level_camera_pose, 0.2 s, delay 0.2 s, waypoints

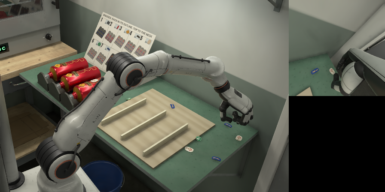R 450 877 1163, 2 100 -1, 98 -3 -21, 4, tips 24 48 154, 25 85 157, 9 62 105, -14 57 93, -31 55 84. Base. Camera 949, 4 55 84, 100 -7 0
R612719541502600499598497479004t500500500i500500500m500500500r500500500l500500500 B500500500

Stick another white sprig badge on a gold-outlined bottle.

R618725538502600499592498461020t500490500i499510500m500501500
